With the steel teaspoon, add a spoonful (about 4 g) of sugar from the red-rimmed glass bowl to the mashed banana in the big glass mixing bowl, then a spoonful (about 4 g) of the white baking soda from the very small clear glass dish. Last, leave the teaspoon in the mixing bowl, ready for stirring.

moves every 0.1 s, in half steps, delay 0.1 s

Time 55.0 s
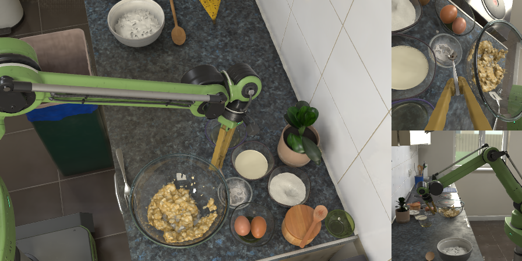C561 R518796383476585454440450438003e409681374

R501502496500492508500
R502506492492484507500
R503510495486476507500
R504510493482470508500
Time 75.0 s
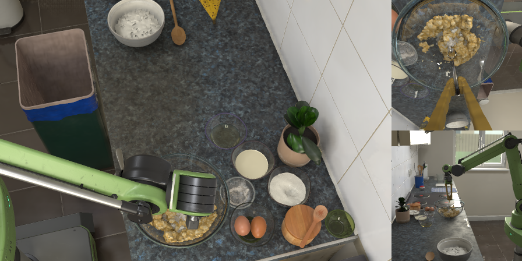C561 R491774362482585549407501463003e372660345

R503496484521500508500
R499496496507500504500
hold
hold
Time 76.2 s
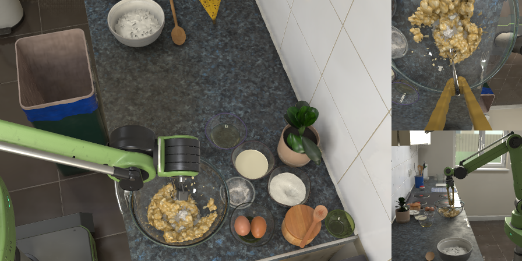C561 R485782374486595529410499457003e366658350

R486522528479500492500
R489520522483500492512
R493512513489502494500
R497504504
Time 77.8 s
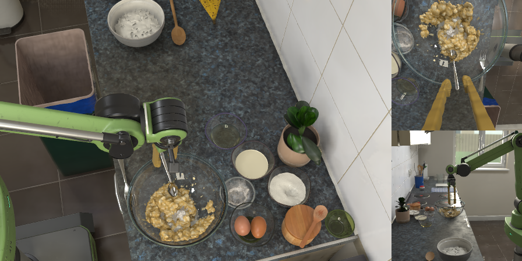C561 R483776379492599514410499457027e356656352

R496464501495498497500
R494466501493498496510
R493466503491496494500
R491468504489496492510
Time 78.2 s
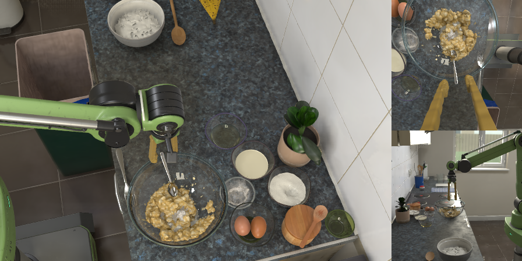C561 R482769379495599509410499456041e352656352

R491470504488496491500
R489472504486496491509
R487472505484494490500
R486472507484494488509
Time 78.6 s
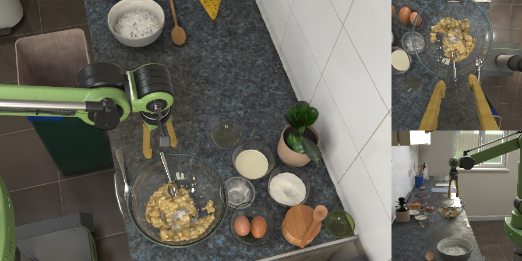C561 R480762380501600499412500453054e345655351

R486476507482494488500
R484478509479492485509
R483480513477492485500
R481480514475492484509
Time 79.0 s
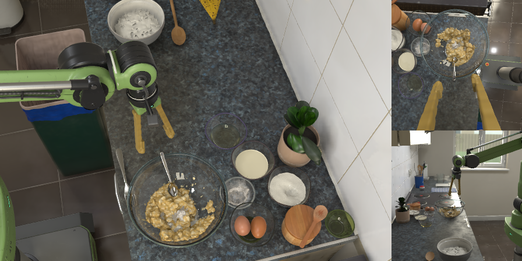C561 R478758382511598484415501448068e338655350

R481486514475490484500
R478488516473490482510
R476490517471490482500
R475492519473492482500
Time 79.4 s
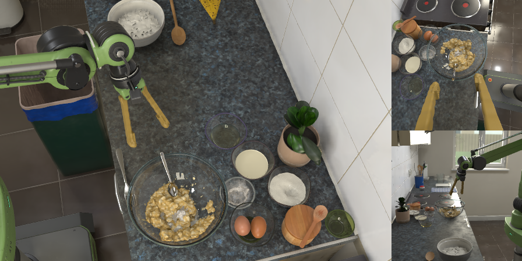C561 R474755386525591466419501442082e332655347

R485494513484494488500
R495496505495498497500
hold
R498498500
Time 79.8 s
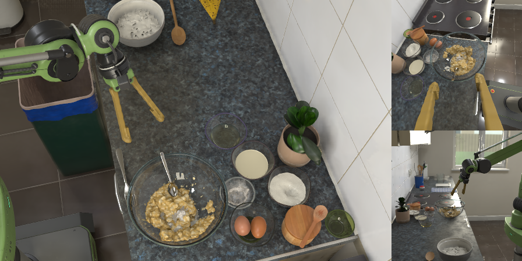C561 R472754388533585458421500439082e331655346

hold
hold
hold
hold
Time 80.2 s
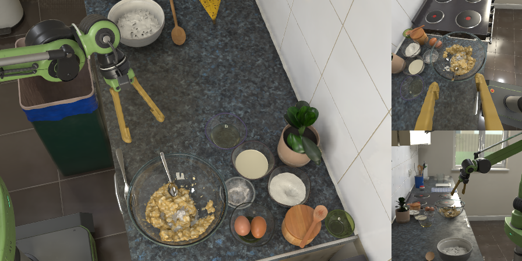C561 R472754388532585458420500439082e331655346

hold
hold
hold
hold
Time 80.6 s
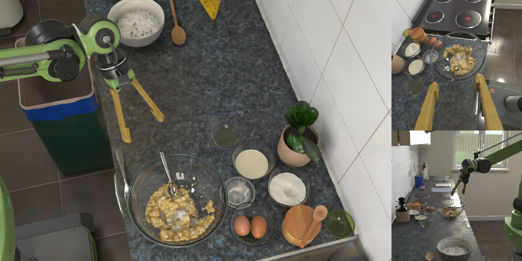C561 R472754388532585458420500439082e331655346

hold
hold
hold
hold
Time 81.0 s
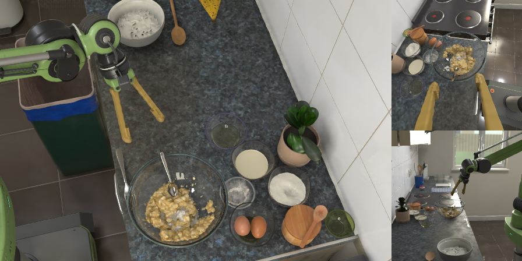C561 R472754388532585458420500439082e331655346

done
